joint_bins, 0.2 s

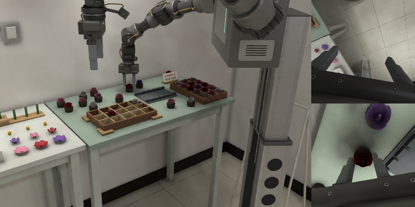R joints 70 47 -112 47 -53 13 17, 518 -574 47, -1 0 -100, -99 17 1, 41. L joints 129 30 -129 93 -72 32 146, 555 304 453, 0 0 -100, 0 100 0, 110. Torso joints 935. Base. Camera 400 1273 738, -2 -91 -40, -100 2 1

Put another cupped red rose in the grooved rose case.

132 132 129 135 125 125 129 89 128 128 128 128 128 128 128 255 128 128 128 128
